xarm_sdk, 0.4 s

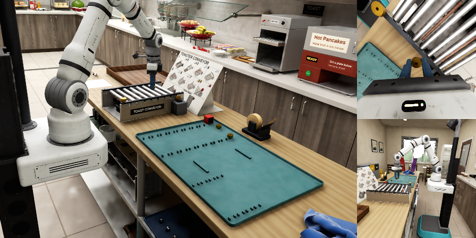R 526 262 174, 0 -1 -100, 55 84 0, 27. Base. Camera -152 -1054 635, 50 77 -39, 85 -52 6
arm.set_servo_cartesian([525.8, 262.5, 174.2, -179.8, 0.4, 146.6])
arm.set_gripper_position(206)
base.move(0.0, 0.0, 0.0)

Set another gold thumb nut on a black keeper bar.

arm.set_servo_cartesian([460.1, 349.8, 176.2, -180.0, 0.3, 177.4])
arm.set_gripper_position(1)
base.move(0.1, 0.0, 0.0)
